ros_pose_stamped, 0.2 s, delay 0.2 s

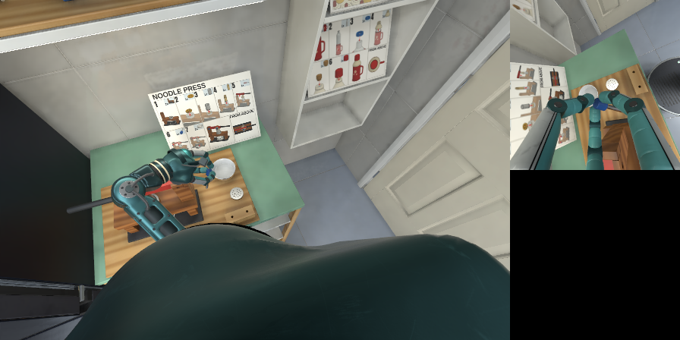R 465 -60 283, 12 -61 -78, -48 65 -59, 12, tips 0 -10 152, 14 8 154, -15 8 154. Base. Camera 90 -30 890, 44 -22 -87, -45 -89 0
pose: {position: {x: 0.4651, y: -0.0595, z: 0.2827}, orientation: {x: 0.255, y: -0.908, z: 0.330, w: 0.028}}
gripper: {position: 0.0124}
thumb: {thumb_x: 0.0000, thumb_y: -0.0104, thumb_z: 0.1523}
index: {index_x: 0.0142, index_y: 0.0082, index_z: 0.1542}
middle: {middle_x: -0.0145, middle_y: 0.0084, middle_z: 0.1543}
base: {forward: 0.0000, left: 0.0000, turn_left: 0.000}

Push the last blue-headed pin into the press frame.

pose: {position: {x: 0.5202, y: -0.0217, z: 0.3209}, orientation: {x: 0.336, y: -0.909, z: 0.222, w: 0.106}}
gripper: {position: 0.0000}
thumb: {thumb_x: 0.0000, thumb_y: -0.0103, thumb_z: 0.1523}
index: {index_x: 0.0015, index_y: 0.0003, index_z: 0.1474}
middle: {middle_x: -0.0011, middle_y: 0.0007, middle_z: 0.1477}
base: {forward: 0.0001, left: 0.0000, turn_left: 0.000}
